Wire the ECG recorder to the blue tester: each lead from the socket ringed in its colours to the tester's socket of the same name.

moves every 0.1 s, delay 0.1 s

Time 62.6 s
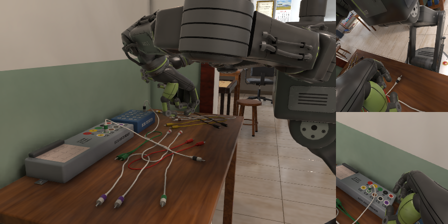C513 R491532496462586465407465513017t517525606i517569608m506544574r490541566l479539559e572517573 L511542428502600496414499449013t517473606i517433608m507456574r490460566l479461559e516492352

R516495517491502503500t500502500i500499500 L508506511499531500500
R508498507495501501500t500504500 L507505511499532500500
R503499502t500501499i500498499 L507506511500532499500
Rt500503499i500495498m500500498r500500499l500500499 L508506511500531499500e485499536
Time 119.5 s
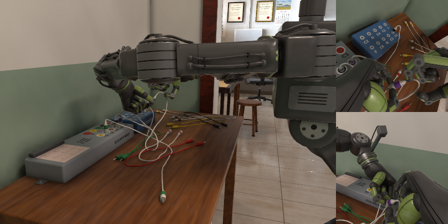C513 R494539490455576453411462524022t517521607i517572607m506543575r490541566l478539560e577528572 L490548490585551514541453421001t517465606i519444607m506455562r490457556l478458551e498505399

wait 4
R498502501501500500500t500505499i500495500
R495505502503501499500
R492508502504501499500t500505500i500495500
R490510502504502499500i500497500
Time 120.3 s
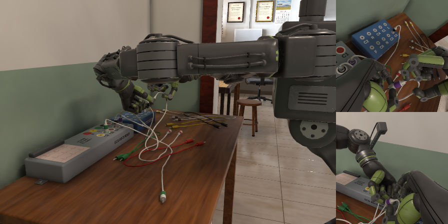C513 R492541491455578456411462524016t517525606i517568608m506543575r490541566l478539560e576528571 L490548490585551514541453421001t517465606i519444607m506455562r490457556l478458551e498505399

R491510501503501499500
R494508497t500502500
R497506496t500500499i500497499m500501501r500500499l501500499
R498504496t500504498i501493498m500501499r500500497l501500497
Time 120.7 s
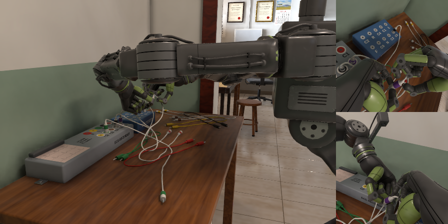C513 R488545492456580459410462523012t517528607i517566608m506543573r490541566l478539560e574529570 L490548490585551514541453421001t517465606i519444607m506455562r490457556l478458551e498505399

R499502497t500501499i500498499m500500501r500500499l500500499 Lt503493497
Rt501500501i500502501m500500502r500500501l500500501
hold
Rt500499501m500501503
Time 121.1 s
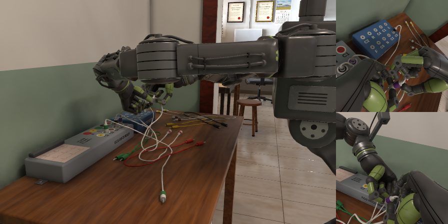C513 R488545491456580459410462523010t517529606i518564607m506543572r490540566l479539559e573530569 L490548490585551514541453421001t517465606i519444607m506455562r490457556l478458551e498505399

Rm500501503
Rt500505500i500495500
Rm500500501
Ri500495500
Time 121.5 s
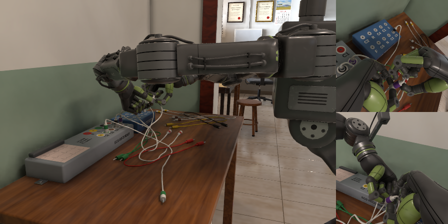C513 R488546491456580459410462523008t517531607i518563608m506544574r490541566l479539560e573530569 L490548490585551514541453421001t518466606i519444607m506455562r490457556l478458551e498505399

Ri501495500
Rt500501500i501495500
Rt500496500i501495500
Rt500502498i500496498l500500499
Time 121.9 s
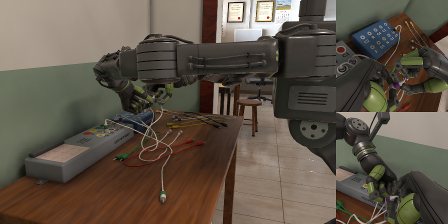C513 R488546491456580459410462523002t518533607i519558608m506543573r490541566l479539560e573530569 L490548490585551514541453421001t518466606i519444607m506455562r490457556l478458551e498505399

Rt501511494i502489493m500500499r500500497l500500498
Rt502519490i503484489m500500497l501500497
Rt502520489i504482488m500500497r500500497
R501499498m500500497r500500497l501501497
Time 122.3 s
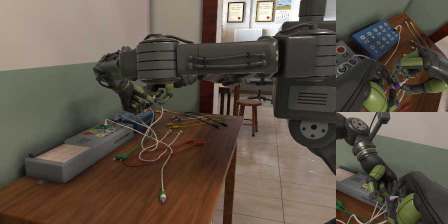C513 R488546491456580459410462523001t518534606i519556607m506543570r490541564l479539558e573530569 L490548490585551514541453421001t518466606i519444607m506455562r490457556l478458551e498505399

Rm500500497
Rt502520488m500500497r500500497l500500498
Rm500500497r500500497l500500498
hold
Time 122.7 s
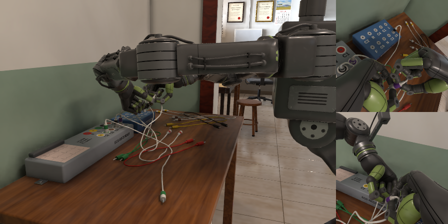C513 R488546491456580459410462523000t517535606i519556608m506543566r490540560l479540555e573530569 L490548490585551514541453421001t517466606i519444607m506455562r490457556l478458551e498505399

Ri504481487m500501498r500501497l500501498
hold
hold
Rm500501498r499501499l500501498
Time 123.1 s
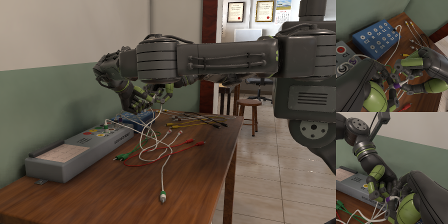C513 R488546491456580459410462523001t517534606i519556608m506544564r491541557l479541552e573530569 L490548490585551514541453421001t517466606i519444607m506455562r490457556l478458551e498505399

L501499499
hold
Rr500501499
hold
hold
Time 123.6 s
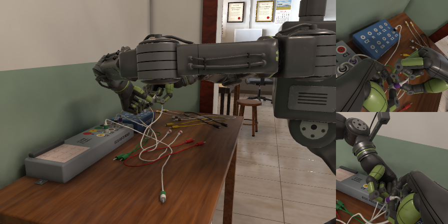C513 R488546491456580459410462523001t517535607i519556608m506545562r490543556l478542551e573530569 L490548490585551514541454421001t518466606i519444607m506455562r490457556l478458551e498506398

hold
L501499499
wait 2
R500500499501501500500 L501499500t501496499i500504498
Lt499500500i500501500
R501499499500500500500 Lt500502500i500498500
Lt501505501i500496500
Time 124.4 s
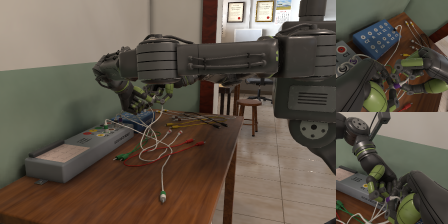C513 R488546491456580459410462524001t517534607i519556608m506545562r490543556l478542551e573530568 L490548490585551514541454421002t517466606i519443608m506455562r490457556l478458551e498506398

Lt501508499i499490499m500501503r500501502l500501501
Lt500508500m500501506r500500504l500502504
Lt500502500i499494500r500501504l500501503
Lm500500506r500503504l501501505
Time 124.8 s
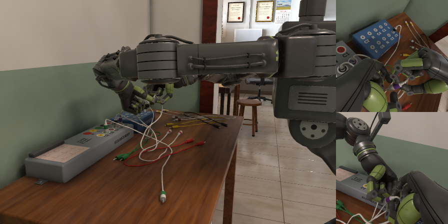C513 R488546491456580459410462524001t517534607i519556608m506545562r490543556l478542551e573530569 L490548490585551514541454421014t517474606i518435607m506456565r490458558l478459553e498506398

Lt500498500i499500501m500500506r500503504l501501504
Ll501501504
L500498499m500500503r500500502l500500502
L499497500r500500502
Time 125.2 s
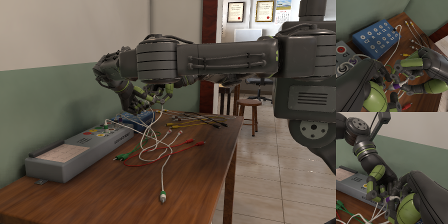C513 R488546491456580459410462524001t517534607i519556608m506545562r490543556l478542551e573530569 L490548490585551514541453421013t517473606i517433608m506456573r490461563l479461558e498505398

L494495498l500500501
L488493494500500502500r500499502
R499498502502499499500 L486490488499499505500
R497497506504498498500 L489487481497497510500
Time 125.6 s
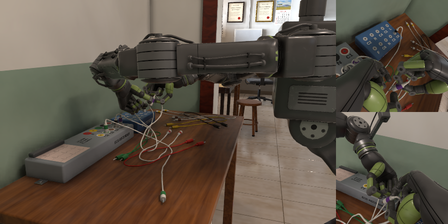C513 R488546491456580459410462524001t517534607i519556608m506545562r490543556l478542551e573530569 L487547489584552514541454421013t517473606i517433608m506456574r490460565l479461560e498505399

R493494512509496496500 L496484473495496517500
R488490520515494493500 L505482467494495523500
R483487527519492490500 L513482464493494526500e515459452
R480487532522490488500 L517483463491494528500
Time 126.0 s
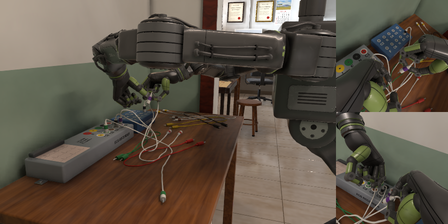C513 R485544496463587468407466513001t517534607i519556608m506545562r490543556l478542551e571522570 L484542478569571514556460427013t517473606i517433608m506456574r490460566l479461560e500495385

R479491535523489488500 L518483463491494529500
R478498537522490489500 L519484463491494529500
R479507535519491490500 L518485466491494527500
R481514532516492492500 L516488469492495525500
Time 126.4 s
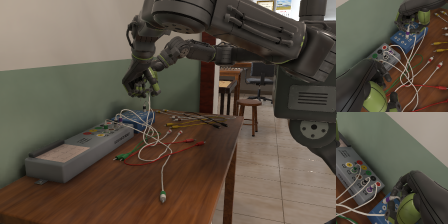C513 R476542512482598494402482490001t517534607i519556608m506545562r490543556l478542551e565507569 L490536462532594509576480437013t517473606i517433608m506456574r490460566l479461560e510478367

R486519527513494494500 L513491476493496520500
R491522518509496497500 L509493484495497513500
R495523510505498498500e497504497 L505496491497498507500
R498520504
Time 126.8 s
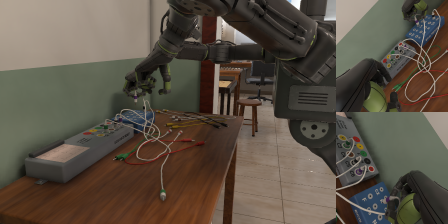C513 R469550524491599512402494479001t517534607i519556608m506545562r490543556l478542551e561506566 L494532451502600502583499444013t517473606i517433608m506456574r490460566l479461560e516474360

R500515501
R501511500
R502506500
hold
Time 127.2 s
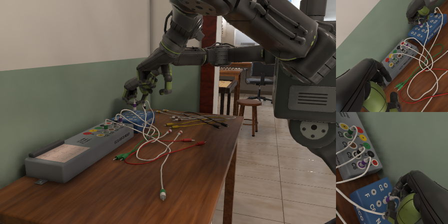C513 R469557525492599513403495478001t517534607i519556608m506545562r490543556l478542551e561509566 L494532450500600500583500444013t517473606i517433608m506456574r490460566l479461560e517473359

hold
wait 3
L501499501
hold
hold
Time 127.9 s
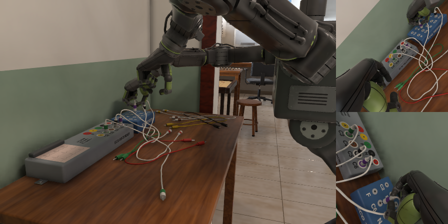C513 R469558525492599513403495478001t517534607i519556608m506545562r490543556l478542551e561509566 L494532450500600500583500444013t517473606i517433608m506456574r490460566l479461560e517473359

hold
R500501501498500501500
R499503503495500501500
R499505505494500501500
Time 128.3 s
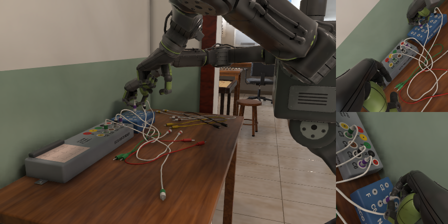C513 R468558525491599511403494478001t517534607i519556608m506545562r490543556l478542551e561509566 L494532450500600500583500444013t517473606i517433608m506456574r490460566l479461560e517473360

R499505504494500501500
R500505503
R501505501
R501505500
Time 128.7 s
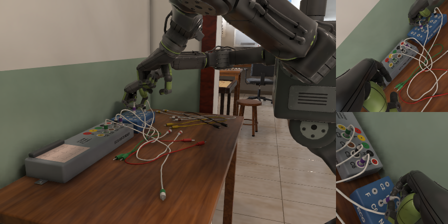C513 R468561527491599505403492479001t517534607i519556608m506545562r490543556l478542551e563512567 L494532450500600500583500444013t517473606i517433608m506456574r490460566l479461560e517473360

R501503499
R501502500
L501499500
hold
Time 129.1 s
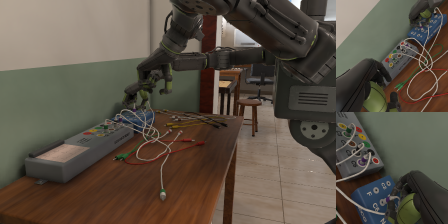C513 R468562527491599505403492479001t517535607i519556608m506545562r490543556l478542551e563513567 L494532450500600500583500444013t517473606i517433608m506456574r490460566l479461560e517473360

hold
R501502500
R501505500
R501508500
R501510500
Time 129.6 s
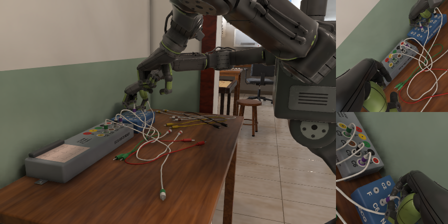C513 R468562527490599505403492479001t517535606i519556608m506545562r490543556l478542551e563513567 L494532450500600500583500444013t517473606i517433608m506456574r490460566l479461560e517473360

R501510500
R501512500
R502514500
R502516500
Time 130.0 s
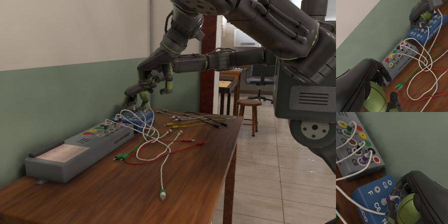C513 R468564527490599505403491479001t517534606i519556608m506545562r490543556l478542551e563514567 L494532450500600500583500444013t517473606i517433608m506456574r490460566l479461560e517473360

R502514500500500499500
R502517500
R502518500
hold
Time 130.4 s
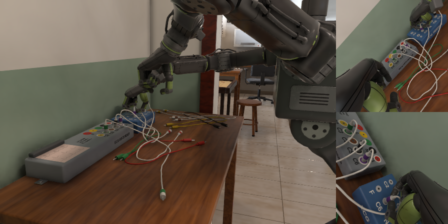C513 R468565526489599504403490479001t517535605i519556607m506545562r490543556l478542551e563515567 L494532450500600500583500444013t517473606i517433608m506456574r490460566l479461560e516473360

hold
hold
R502516500
hold
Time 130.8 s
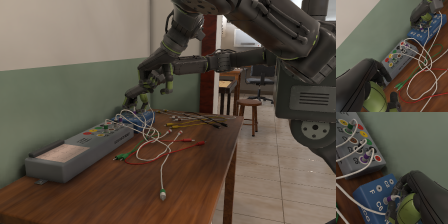C513 R468566527489599504403490479001t516535605i519556607m506545562r490543556l478542551e563515567 L494532450500600500583500444013t517473606i517433608m506456574r490460566l479461560e517473360

hold
R502513500t504520489
R502508500t504517495i503484494m500499502r500500501l500500501 L497499502503500500500
R502502500501500498500t502500510i499501510m500499505r500499504l500500503 L496498503508500501500
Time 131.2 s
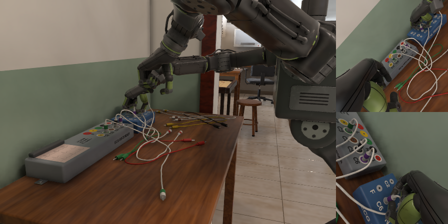C513 R468566527490599504403491479001t516535606i519556607m506545562r490543556l478542551e563515567 L494532450500600501583501444013t517473606i517433608m506456574r490460566l479461560e517473360

R502501500t500481517i496523517m500498510r500498508l501498507 L494497505515499501500
Rt498471515i496531514m500499507r500499505l501498505 L492496508521498501500
R501500498t498465509i498527506m500500508l500499503 L490495510526497502500e509523479
R504503498t498468503i500516501m500501506r500500502l500500502 L489495511529497503500
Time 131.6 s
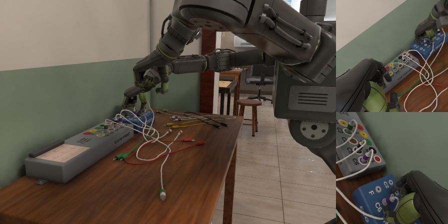C513 R467565526490599504403491478024t516523622i515581625m506543571r490541563l479540557e563515567 L491530454498597525584515448013t517473606i517433608m506456574r490460566l479461560e518480353

R505505497t500469500i500506501m500500503 L490495511528497502500
R506504494t500474497r500500502l500500502 L491496510524498502500
R507498490r500500502 L494497508517498502500
R508490487t501489497 L497498505511499501500
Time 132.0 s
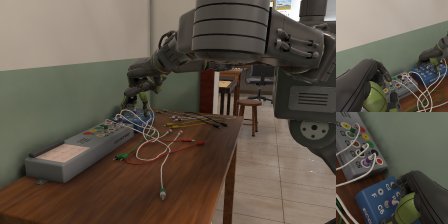C513 R468564524492600505403493478058t514494624i515590626m506543575r490541565l478540559e562514566 L486528460494580559585535461013t517473606i517433608m506456574r490460566l479461560e522491346

R507483488t501497499r500499501l501499501 L500498503
R506480491t501501500
R506478493t501504500
R506477495t501506500
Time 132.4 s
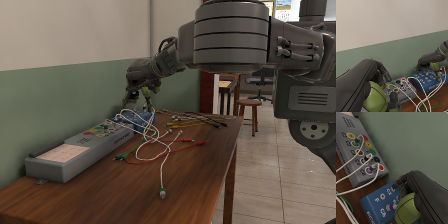C513 R471557519491599505403492479060t515492623i515590626m506543575r490540566l479539560e562512566 L485528461494576564585538463013t517473606i517433608m506456574r490460566l479461560e522495346

R505477496t501506500e498487500
R505477496t501506500e498486500
R507479494499501500500t500506500
R511482492499504500500t500504500
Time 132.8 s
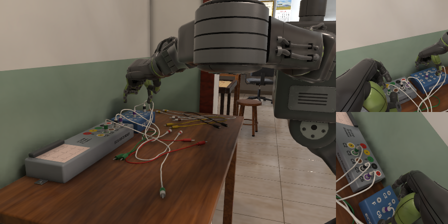C513 R473548517491599505403492479050t516501623i515590626m506543575r490540566l479539560e562507567 L485528461494576564585538463013t517473606i517433608m506456574r490460566l479461560e522495346

R521487486499509499500
R531495479499515498500t500501500i500499498
R541502472498521498500t501507494i501491485
R548507467497525498500t500511485i501489482
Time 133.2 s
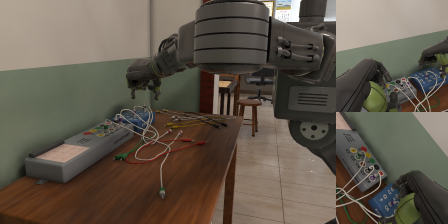C513 R483544510493600504400494496046t516505623i515588625m506543575r490540566l479539560e562505567 L485528461494576564585538463013t517473606i517433608m506456574r490460566l479461560e522495346

R552507464496528498500t500510484i501491485e481501482
R554505463496529498500t500509489i501490494e475502476
R553507463496529499500t501510496i502489499e470494469
R553512464496528499500t501506499i501495500e467484461
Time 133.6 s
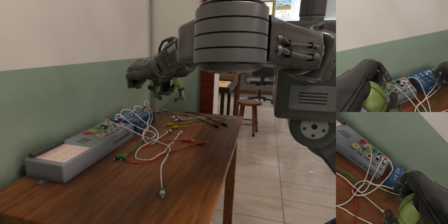C513 R505547495496600500407496536025t516518607i516573607m506543575r490540566l479539560e555506561 L485528461494576564585538463013t517473606i517433608m506456574r490460566l479461560e522494346

R552519466496527499500i500495500e468478455
R549526468497525499500e469480449
R542533474497521499500e475487449
R533534480498517499500t500503500i500499500e481492455
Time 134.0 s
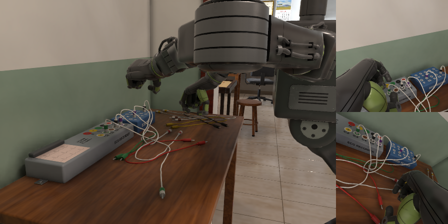C513 R526557481495600496427499568017t517523607i517567608m506543575r490540566l479539560e542498542 L485528461494576564585538463013t517473606i517433608m506456574r490460566l479461560e522494346

R522532488499511499500e488499466
R512527494499506499500t500504500e493505481
R506519498t500501499i501497499m500500499r500500499l500500499
R502511500t500501500i500500501r499500500l500501500
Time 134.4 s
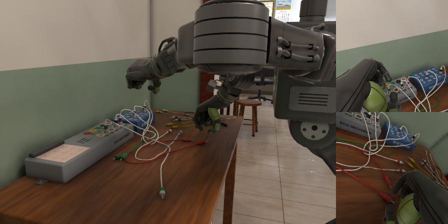C513 R534569476495600495438500578013t517527607i517566608m506543575r490540566l479539560e536498528 L485528461493576564585538464013t517473606i517433608m506456574r490460566l479461560e522495346

R501506500i500501500r499500500
Rr500500501
Rm500500501
hold
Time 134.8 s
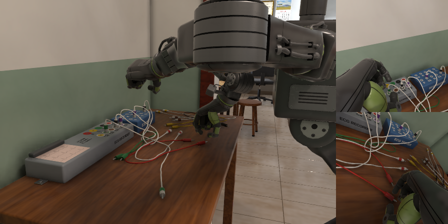C513 R534572476495600495438501578013t517527607i518567607m507543574r490540566l479540560e536500527 L485528461494576564585538463013t517473606i517433608m506456574r490460566l479461560e522494346

R501500501l500499500
R501502504500501500500
R501505508500503501500
R501508512500505501500
R501511515500506501500
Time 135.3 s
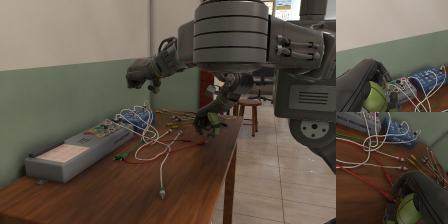C513 R534573477495600495439501580013t517527607i518567607m507543575r490540567l478539560e536500528 L485528461494576564585538464013t517473606i517433608m506456574r490460566l479461560e522494346

R501512512499506501500
R501512508499504501500
R501510504
R501507502
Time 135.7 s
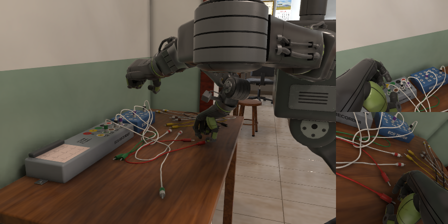C513 R534578482493600495446501584013t517527607i518567607m507543575r490540567l478539560e537504532 L485528461494576564585538463013t517473606i517433608m506456574r490460566l479461560e522494346

hold
R501501500
hold
hold
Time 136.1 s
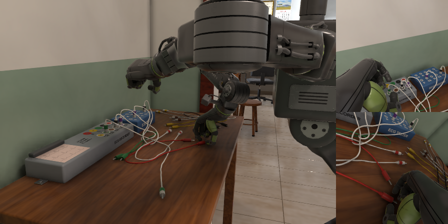C513 R534581482493600495446500584013t517527607i518567607m507543575r490540567l478539560e538506532 L485528461494576564585538463013t517473606i517433608m506456574r490460566l479461560e522494346

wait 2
R501500501
R501501501
hold
R501501500
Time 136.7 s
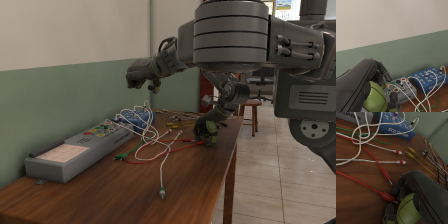C513 R534581482493600495446501584013t517527607i518567607m507543575r490540567l478539560e538506532 L485528461494576564585538464013t517473606i517433608m506456574r490460566l479461560e522494346

R501501500
R501501500
R501501501
R501501501
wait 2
